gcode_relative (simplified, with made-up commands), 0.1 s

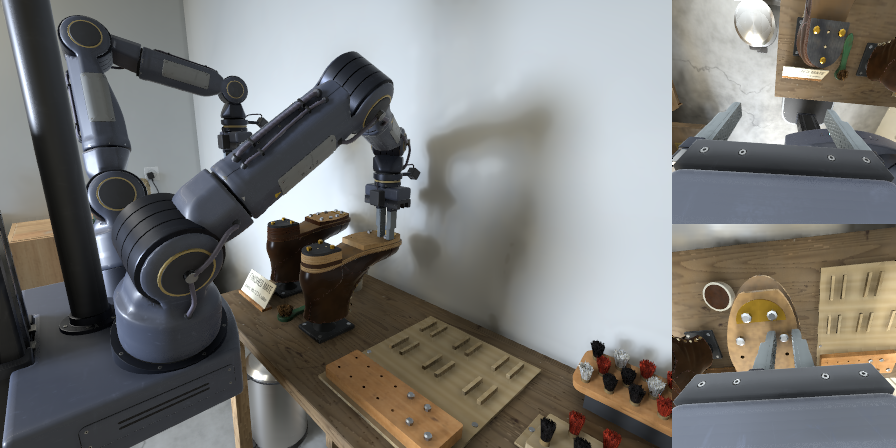R 587 -91 214, 0 0 -100, -1 -100 0, 21. L 364 258 340, 0 0 -100, 0 -100 0, 110. Base. Camera -43 -671 473, 61 75 -27, 78 -63 0

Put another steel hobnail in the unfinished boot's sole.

T1 G91 G1 X0.0 Y0.0 Z3.9
